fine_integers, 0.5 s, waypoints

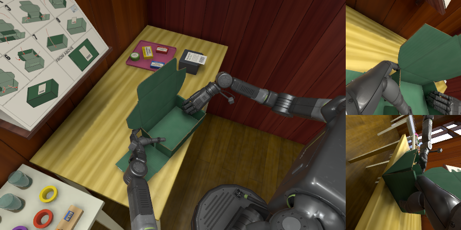R 543 -91 29, 52 21 -83, -21 97 12, 8, tips 12 37 124, 21 59 125, 4 60 125, -13 59 121, -28 59 109. L 564 146 81, 7 -97 -24, -96 -13 26, 96, tips 9 31 113, 22 -105 124, 4 -106 125, -10 -41 66, -21 -39 59. Base. Camera 195 441 852, 38 -45 -81, -73 -68 4
54293,-9084,2869,-2229,25483,2295,764,1193,3729,12371,2085,5940,12486,431,6047,12490,-1280,5886,12122,-2761,5893,10903,56366,14572,8112,15693,-11060,9513,9600,891,3122,11300,2189,-10512,12444,432,-10615,12518,-954,-4055,6643,-2108,-3925,5933,0,0,0

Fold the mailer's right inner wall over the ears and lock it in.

54439,-8947,2469,-2169,25592,2337,391,1532,4029,12326,2086,5858,12464,433,6057,12488,-1283,5884,12118,-2708,5811,10882,56544,14489,7998,15696,-11061,9474,9600,911,3247,11290,2111,-10943,12237,424,-10587,12509,-956,-4058,6657,-2057,-3929,5845,15,0,-5
